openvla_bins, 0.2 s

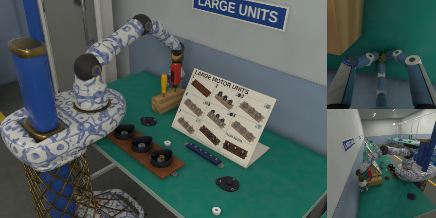R 73 -109 1850, -2 86 51, -44 -46 77, 18, tips 0 -15 147, 16 9 146, -15 9 146. Base. Camera 871, 1 -86 -51

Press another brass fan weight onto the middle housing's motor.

128 118 122 128 131 130 5 128 128 128 128 128 128 128 128 128 128 128 128
